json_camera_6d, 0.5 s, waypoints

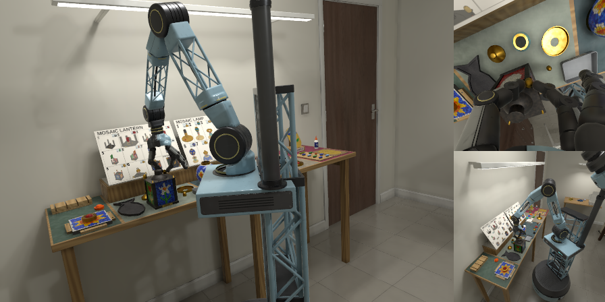R -307 86 1475, 14 97 20, 98 -17 13, 13, tips 0 -20 176, 30 102 172, 0 16 178, -30 103 172. Base. Camera 502, -9 -98 -20
{"arm": {"position": [-0.307, 0.086, 1.475], "rotation": [-0.163, -0.181, 0.970, 0.977, -0.168, 0.133], "gripper": 0.013, "thumb": [0.000, -0.020, 0.176], "index": [0.030, 0.102, 0.172], "middle": [0.000, 0.016, 0.178], "ring": [-0.030, 0.103, 0.172]}, "base": [0.000, 0.000, 0.000]}

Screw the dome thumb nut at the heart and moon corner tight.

{"arm": {"position": [-0.308, 0.086, 1.474], "rotation": [0.717, -0.205, 0.666, 0.681, -0.002, -0.733], "gripper": 0.000, "thumb": [0.000, -0.016, 0.174], "index": [0.030, 0.102, 0.172], "middle": [0.000, 0.011, 0.176], "ring": [-0.030, 0.103, 0.173]}, "base": [0.000, 0.000, 0.001]}
